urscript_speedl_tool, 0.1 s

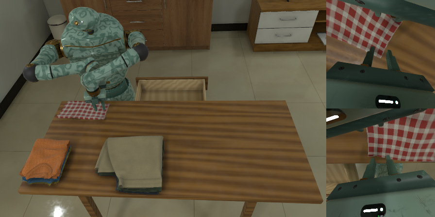R -435 1010 1132, 2 99 -11, -99 0 -14, 30. L -420 1012 1045, -1 100 4, 99 0 13, 34. Base. Camera 1827, -5 70 71, 100 7 0

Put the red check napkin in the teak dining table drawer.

speedl(in_tool([0.000, 0.000, 0.000, 0.00, 0.00, 0.00]), a=5) # right
rq_move(186) # right
speedl(in_tool([0.000, 0.000, 0.000, 0.00, 0.00, 0.00]), a=5) # left
rq_move(177) # left
set_base([0.000, 0.000, -0.44])
